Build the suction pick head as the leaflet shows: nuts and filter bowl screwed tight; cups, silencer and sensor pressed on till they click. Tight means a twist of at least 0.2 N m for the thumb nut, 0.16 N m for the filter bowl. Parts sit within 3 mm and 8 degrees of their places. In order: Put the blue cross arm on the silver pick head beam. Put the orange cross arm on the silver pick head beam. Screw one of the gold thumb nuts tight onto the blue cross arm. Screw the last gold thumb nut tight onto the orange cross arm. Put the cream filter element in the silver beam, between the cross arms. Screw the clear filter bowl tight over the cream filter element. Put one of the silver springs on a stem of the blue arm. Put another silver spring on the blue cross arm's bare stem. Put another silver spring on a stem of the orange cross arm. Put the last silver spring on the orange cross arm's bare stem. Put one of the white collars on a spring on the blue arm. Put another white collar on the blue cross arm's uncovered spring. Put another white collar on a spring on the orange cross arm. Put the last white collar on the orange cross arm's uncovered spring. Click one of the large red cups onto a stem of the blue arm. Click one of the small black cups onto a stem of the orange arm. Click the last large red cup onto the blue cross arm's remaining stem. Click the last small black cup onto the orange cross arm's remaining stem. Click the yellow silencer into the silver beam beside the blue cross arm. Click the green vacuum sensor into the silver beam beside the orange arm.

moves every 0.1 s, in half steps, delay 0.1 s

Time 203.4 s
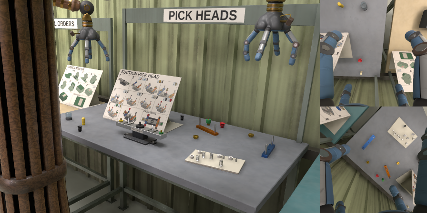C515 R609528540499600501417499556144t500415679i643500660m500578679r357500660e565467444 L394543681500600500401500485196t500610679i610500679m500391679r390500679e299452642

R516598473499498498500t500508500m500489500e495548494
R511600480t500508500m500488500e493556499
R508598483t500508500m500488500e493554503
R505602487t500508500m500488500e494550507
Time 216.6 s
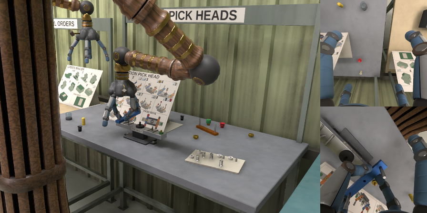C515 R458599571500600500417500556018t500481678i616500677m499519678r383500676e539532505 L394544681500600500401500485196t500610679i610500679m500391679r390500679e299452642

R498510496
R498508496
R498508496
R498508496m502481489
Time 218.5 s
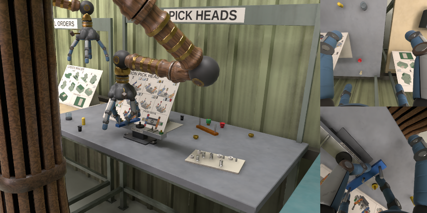C515 R458600571500600500417500556028t500476678i616500677m498524678r382500676e539532505 L394543681500600500401500485196t500610679i610500679m500391679r390500679e299452642

R501460497t500498501i519500490r484500490
R501476497i523500486m502502501r481500489
R501492497t500498501i519500487r481500487
Rr486500490
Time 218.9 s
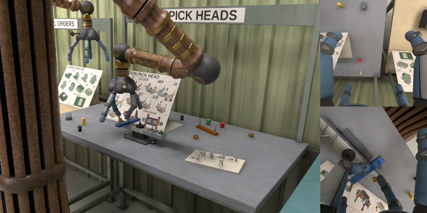C515 R458594571500600500417500556032t500474678i638500665m499526678r364500665e539531506 L394544681500600500401500485196t500610679i610500679m500391679r390500679e299452642

Ri507500494r491500493
R501496497t500497500i504500496m500503501
R505482496t500491500m500509501r498500498
R510464493t500486500i505500496m500514500
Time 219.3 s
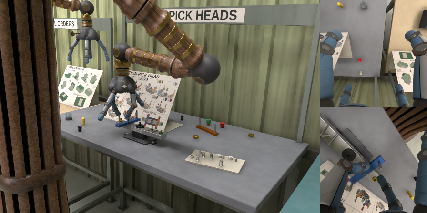C515 R458593571500600500417500556039t500471679i642500661m500529679r355500658e539531506 L394544681500600500401500485196t500610679i610500679m500391679r390500679e299452642

R534458487500502500500t500483500i505500496m500518500
R559462480500506500500t500482500m500519500r497500497
R581470475498508501500t500482500i501500499m500519500r495500496
R594476476500510500500t500482500m500519500
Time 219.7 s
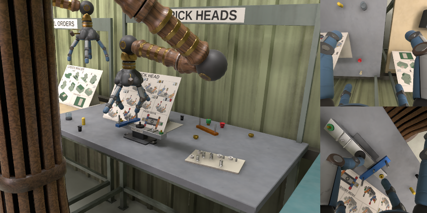C515 R470584567500600500419500559081t500449679i645500658m500550679r357500660e546525497 L394544681500600500401500485196t500610679i610500679m500391679r390500679e299452642

R600482479501510497500t500482500m500519500r497500497
R600488484501510497500t500482500i502500498m500519500
R602492492501510497500t500482500m500519500
R604494498503510497500t500482500m500519500
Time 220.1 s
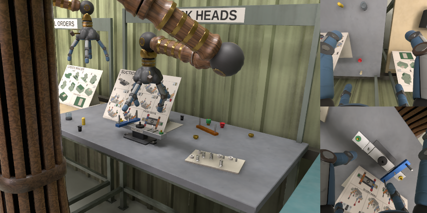C515 R493582564501600501424500565126t500426679i644500659m500572679r354500657e554518480 L394543681500600500401500485196t500610679i610500679m500391679r390500679e299452642

R604496506503512497500t500484500m500517500
R602498514503512497500
R601500521503512497500
R599500526505512496500e511476491
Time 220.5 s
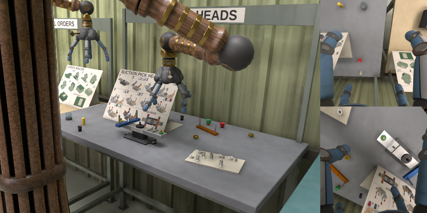C515 R516581568503600503430500572158t500411679i644500659m500588679r354500657e557513471 L394543681500600500401500485196t500610679i610500679m500391679r390500679e299452642

R596500534504510494500
R593502542504510494500
R589508548505512496500
R585512554505512496500
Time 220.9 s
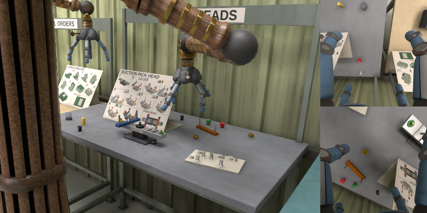C515 R537582577506600505436500577159t500411679i644500659m500589679r354500657e558509473 L394543681500600500401500485196t500610679i610500679m500391679r390500679e299452642

R579518559503510497500e502494549
R574526563501510497500e500494559
R568536564501508497500e495502562
R559548559503508497500e489510560
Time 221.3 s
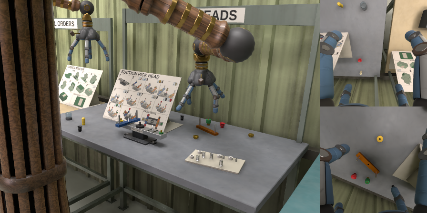C515 R554588592507600504442501582159t500411679i644500659m500589679r354500657e558508485 L394543681500600500401500485196t500610679i610500679m500391679r390500679e299452642

R542556545503506497500
R526558530504504498500
R511554515
R503542503
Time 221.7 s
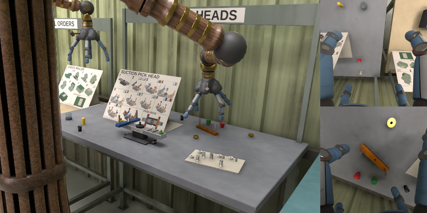C515 R562601599507600504445500584159t500411679i644500659m500589679r354500657e555513493 L394544681500600500401500485196t500610679i610500679m500391679r390500679e299452642

R499522498501500497500
R497506497
hold
hold
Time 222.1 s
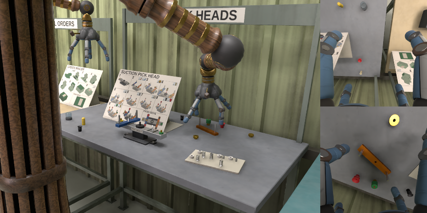C515 R561604600508600505445501584159t500411679i644500659m500589679r354500657e554514493 L394543681500600500401500485196t500610679i610500679m500391679r390500679e299452642

R499520498
R499538498
R499542498
R499540498e490512511
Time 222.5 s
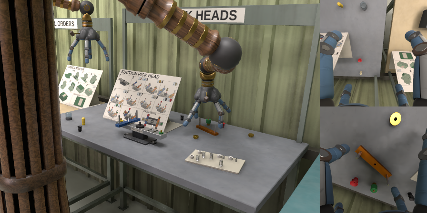C515 R561611600508600505445501584159t500411679i644500659m500589679r354500657e552517494 L394544681500600500401500485196t500610679i610500679m500391679r390500679e299452642

R498536496
R500528496
R501522497
R499516498
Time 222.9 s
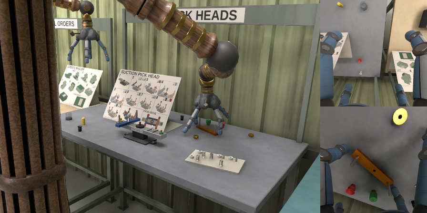C515 R561618600508600505445501584159t500411679i644500659m500589679r354500657e551519495 L394544681500600500401500485196t500610679i610500679m500391679r390500679e299452642

R498508496
hold
Rm501501500
hold
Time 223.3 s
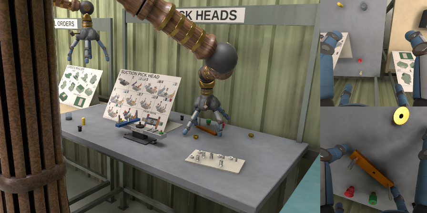C515 R561619600508600505445500584159t500411679i644500659m499589679r354500657e550520495 L394544681500600500401500485196t500610679i610500679m500391679r390500679e299452642

Rt500504500i502500498m501498500
Rt500510500m501492500
Rt500512500m501488500
hold
Rt500498500m500496501r501500501
Rt500504500i499500500m500487500r506500505
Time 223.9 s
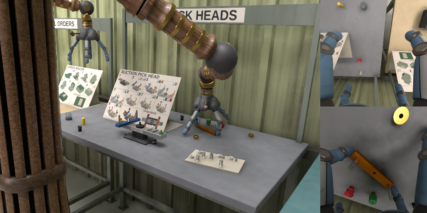C515 R561619600508600505445500584142t500421679i643500660m500582679r354500657e550520495 L394544681500600500401500485196t500610679i610500679m500391679r390500679e299452642

Rt500511500i495500504m500478500r507500506
Rt500514500i492500506m500476499r508500506
Rt500518499i493500505m500474498r508500506
Ri496500503r508500506
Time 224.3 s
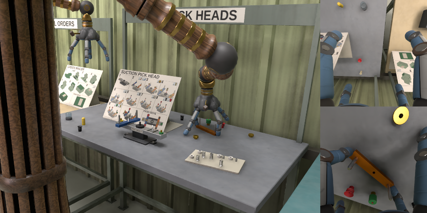C515 R561619600508600505445500584139t500421679i633500668m500579679r361500663e550520495 L394544681500600500401500485196t500610679i610500679m500391679r390500679e299452642

R501498497i499500501r508500505
R501482497i499500501r508500505
R500460496r508500505
R497440488502496499500r508500505
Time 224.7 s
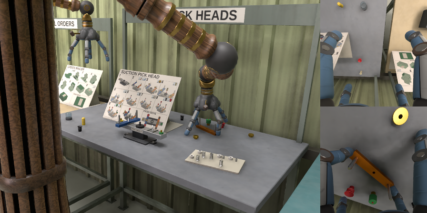C515 R561616600508600505445500584138t500421679i630500670m500579679r371500670e551519494 L394544681500600500401500485196t500610679i610500679m500391679r390500679e299452642

R495428478500490500500r509500505e523466477
R491426460500480500500m500475498r509500504e528460464
R485432446500472500500
R481448438499468503500t500516499r505500502
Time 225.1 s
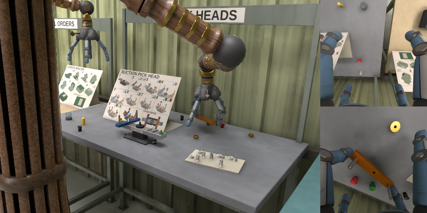C515 R559601594508599507436500577138t500421679i629500671m500579679r381500675e557511484 L394544681500600500401500485196t500610679i610500679m500391679r390500679e299452642

R478462440499466503500
R476472441498466501500
R473480444498466501500
R472484447499464503500e510476458
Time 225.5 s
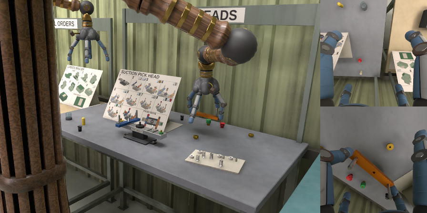C515 R554593581507599508418501558138t500421679i629500671m500579679r384500677e559507470 L394543681500600500401500485196t500610679i610500679m500391679r390500679e299452642

R468488448499464503500
R468490453498466501500
R467494456498466501500
R466496458498466501500
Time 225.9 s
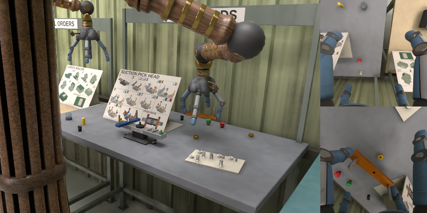C515 R547591570504599509406501533138t500421679i629500671m500579679r384500677e560502461 L394543681500600500401500485196t500610679i610500679m500391679r390500679e299452642

R463496462501468502500
R460496463501466502500
R459496466498466501500
R457498471498466501500
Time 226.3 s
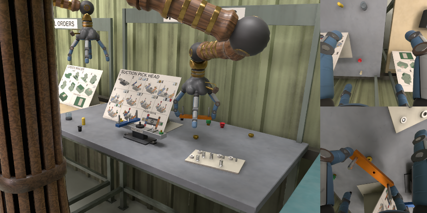C515 R539590562501599510400500507138t500421679i629500671m500579679r384500677e561499455 L394543681500600500401500485196t500610679i610500679m500391679r390500679e299452642

R456500474498466501500
R454500475500466500500
R451498478501466502500
R450498481499466503500
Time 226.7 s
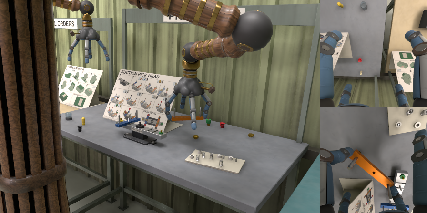C515 R528591557499600510402501480138t500421679i629500671m500579679r384500677e561496453 L394544681500600500401500485196t500610679i610500679m500391679r390500679e299452642

R446500482498468501500
R446500487500468500500
R445500489500466500500
R442500493499466503500
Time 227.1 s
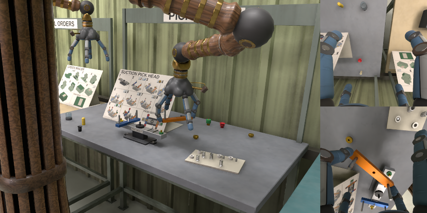C515 R516591554496600509410501456138t500421679i629500671m500579679r384500677e563494457 L394543681500600500401500485196t500610679i610500679m500391679r390500679e299452642

R439500496499466503500
R437500497500466500500
R439502501500468500500
R444504501501472502500
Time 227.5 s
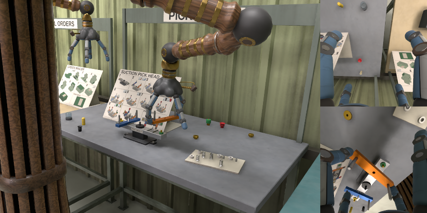C515 R503591554494600507425500434138t500421679i629500671m500579679r384500677e564494467 L394543681500600500401500485196t500610679i610500679m500391679r390500679e299452642

R452508501501476502500
R466514502500482500500
R480518500500490500500
R492512497
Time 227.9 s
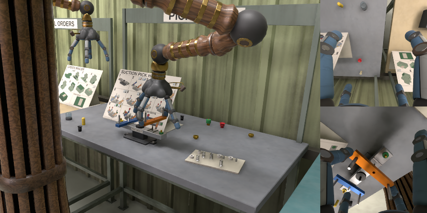C515 R493594555493600506437500422138t500421679i629500671m500579679r384500677e564496474 L394544681500600500401500485196t500610679i610500679m500391679r390500679e299452642

hold
hold
hold
R499502498
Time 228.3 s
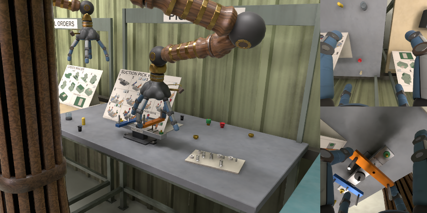C515 R493595555492600506438500422138t500421679i629500671m500579679r384500677e563497474 L394543681500600500401500485196t500610679i610500679m500391679r390500679e299452642

R499506498
R499508498
R499508498
R500508496
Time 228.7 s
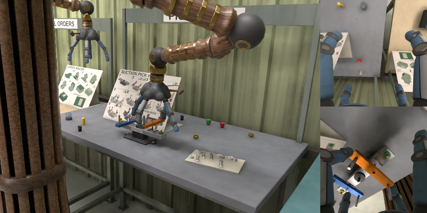C515 R493597555492600506438500422138t500421679i629500671m500579679r384500677e563498475 L394544681500600500401500485196t500610679i610500679m500391679r390500679e299452642

R500508496
R498508496
R499508498
R501508497
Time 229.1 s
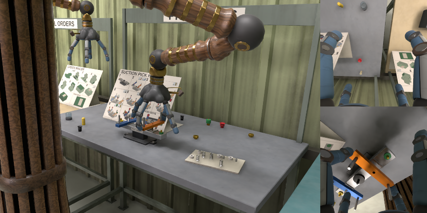C515 R492599555492600506438500422138t500421679i629500671m500579679r384500677e563499475 L394543681500600500401500485196t500610679i610500679m500391679r390500679e299452642

R501508497
R501510497
R501510497
R499508498
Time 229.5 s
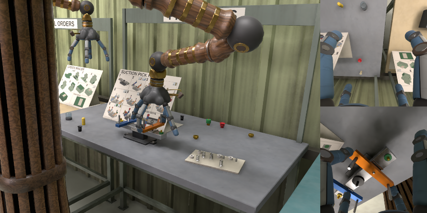C515 R493601555492600506438500422138t500421679i629500671m500579679r384500677e562500475 L394544681500600500401500485196t500610679i610500679m500391679r390500679e299452642

R499508498
R498508496
R500508496
R501504497
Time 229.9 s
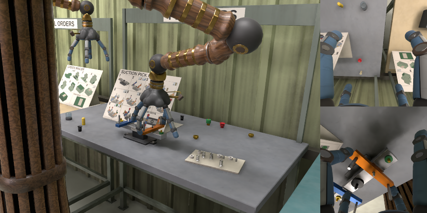C515 R493604555492600506438500422138t500421679i629500671m500579679r384500677e562501475 L394544681500600500401500485196t500610679i610500679m500391679r390500679e299452642

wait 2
Rt500512499m500482499
R501500497t500504500m500494500
Rt500499500m500501500
Rt500499500m500501500
Rt500498500m500501500
R499496498t500498500m500502500
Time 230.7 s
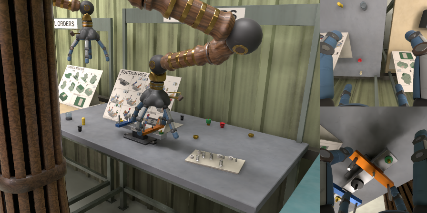C515 R493604555492600506438500422142t500419679i629500671m500581679r384500677e562501475 L394544681500600500401500485196t500610679i610500679m500391679r390500679e299452642

R499482498t500494500i504500497m500505500r493500497
R500466496t500493500i507500495m500509500r482500490
R500446496m500506500r480500489
R502434499i513500490r480500487
